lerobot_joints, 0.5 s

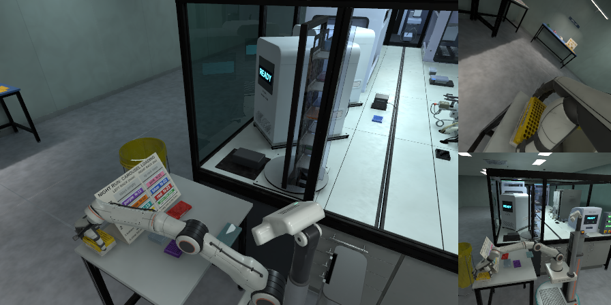R joints -13 50 44 -31 59 3, 888 161 57, 1 -6 -100, 100 -2 1, 119, tips 22 -4 177, 33 136 178, 9 137 178, -14 60 80, -31 59 72. Torso joints 368. Base. Camera -116 588 1094, 43 -73 -53, -87 -50 -1
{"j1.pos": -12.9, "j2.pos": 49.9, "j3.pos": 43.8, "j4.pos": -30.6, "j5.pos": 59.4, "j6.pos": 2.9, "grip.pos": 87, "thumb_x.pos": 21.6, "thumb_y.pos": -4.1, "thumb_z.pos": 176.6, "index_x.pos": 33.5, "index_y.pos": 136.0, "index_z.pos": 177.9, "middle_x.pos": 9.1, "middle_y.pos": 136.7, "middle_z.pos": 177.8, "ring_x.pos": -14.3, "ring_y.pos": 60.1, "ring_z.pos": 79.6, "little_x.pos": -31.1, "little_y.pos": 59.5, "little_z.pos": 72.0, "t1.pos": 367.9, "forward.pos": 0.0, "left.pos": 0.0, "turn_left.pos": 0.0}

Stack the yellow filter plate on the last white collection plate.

{"j1.pos": -12.9, "j2.pos": 50.0, "j3.pos": 43.5, "j4.pos": -30.5, "j5.pos": 59.7, "j6.pos": 2.8, "grip.pos": 91, "thumb_x.pos": 21.5, "thumb_y.pos": -7.5, "thumb_z.pos": 176.1, "index_x.pos": 33.6, "index_y.pos": 139.1, "index_z.pos": 177.7, "middle_x.pos": 9.0, "middle_y.pos": 140.0, "middle_z.pos": 177.7, "ring_x.pos": -14.2, "ring_y.pos": 59.4, "ring_z.pos": 79.6, "little_x.pos": -30.5, "little_y.pos": 59.5, "little_z.pos": 71.8, "t1.pos": 367.9, "forward.pos": 0.0, "left.pos": 0.2, "turn_left.pos": 0.0}
